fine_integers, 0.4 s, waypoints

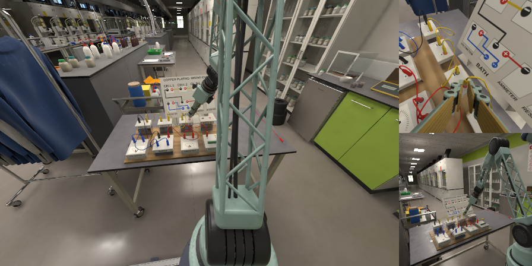R 560 -473 163, 51 5 -86, 9 -100 0, 12. Base. Camera 31 142 645, 46 -62 -63, -80 -60 0
56008,-47346,16318,-30047,-1308,-8209,1238,0,0,0

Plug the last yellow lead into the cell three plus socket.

55999,-47364,14668,-30072,-1301,-8255,0,14,16,-1
